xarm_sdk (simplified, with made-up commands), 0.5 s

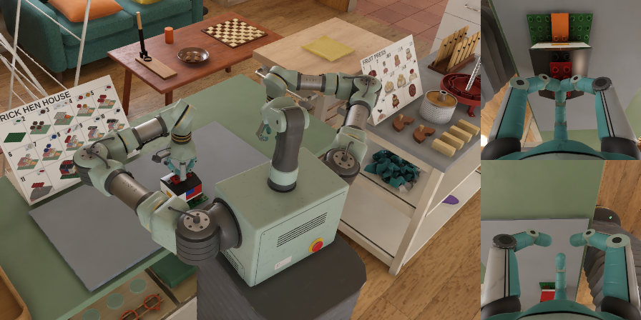R 442 -318 952, 0 0 -100, -93 38 0, 31, tips 0 -24 132, 20 12 133, -20 12 133. L 429 49 951, 2 2 -100, 80 60 2, 0, tips 0 6 132, 6 -4 132, -5 -4 132. Base. Camera -549 553 1965, 61 -46 -65, -56 -83 6
right.set_servo_cartesian([441.6, -318.4, 952.1, -179.8, 0.0, -112.2])
right.set_gripper_position(187)
right.move_thumb(0.0, -23.9, 132.5)
right.move_index(20.5, 11.8, 132.6)
right.move_middle(-20.3, 11.7, 132.6)
left.set_servo_cartesian([429.4, 49.0, 950.9, 178.6, -0.4, 127.1])
left.set_gripper_position(0)
left.move_thumb(0.0, 5.8, 131.5)
left.move_index(6.2, -4.0, 131.7)
left.move_middle(-5.4, -3.8, 131.8)
base.move(0.0, 0.0, 0.0)

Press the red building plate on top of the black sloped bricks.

right.set_servo_cartesian([442.6, -318.2, 951.5, -179.8, -0.1, -112.2])
right.set_gripper_position(188)
right.move_thumb(0.0, -23.1, 132.0)
right.move_index(20.6, 12.0, 132.6)
right.move_middle(-20.4, 11.7, 132.5)
left.set_servo_cartesian([428.8, 50.2, 935.4, 178.8, -0.9, 127.1])
left.set_gripper_position(119)
left.move_thumb(0.0, -12.7, 116.5)
left.move_index(-17.8, 10.1, 107.7)
left.move_middle(18.5, 10.3, 106.8)
base.move(-0.1, 0.0, 0.0)
